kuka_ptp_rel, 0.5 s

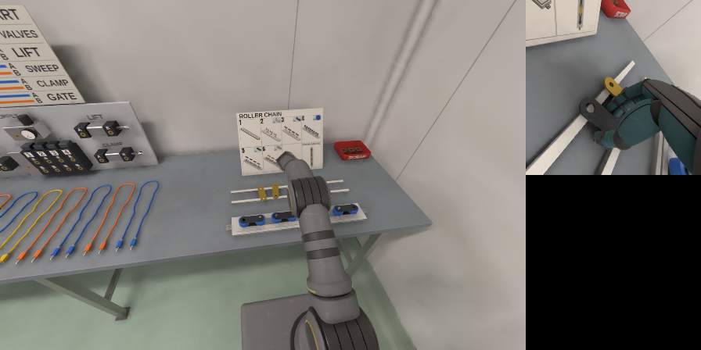R joints -2 56 -8 65 -36 60 101, 602 -125 16, 0 0 -100, 10 -100 0, 33, tips 13 16 105, 18 63 105, 3 61 106. Torso joints 552. Base. Head -8 43. Camera 22 147 670, 72 -10 -68, -14 -99 0

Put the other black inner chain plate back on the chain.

GRIP(26.2)
SET_thumb({thumb_x 0.1, thumb_y -2.0, thumb_z 0.1})
SET_index({index_x 0.0, index_y -6.0, index_z 0.2})
SET_middle({middle_x 0.0, middle_y -0.6, middle_z 0.0})
